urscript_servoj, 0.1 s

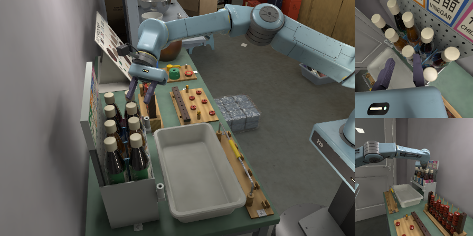R joints 43 68 65 52 -27 66 93, 781 -120 307, 47 65 -60, 82 -58 1, 42. Torso joints 574. Base. Camera 781 545 726, -15 -78 -61, -98 20 -2
servoj([0.7441, 1.1812, 1.1406, 0.9131, -0.4787, 1.1564, 1.6304])
rq_move(105)
set_torso([0.574])
set_base([0.000, 0.000, 0.0000])

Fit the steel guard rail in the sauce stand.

servoj([0.8547, 1.1230, 1.1797, 1.0894, -0.4459, 1.0771, 1.6029])
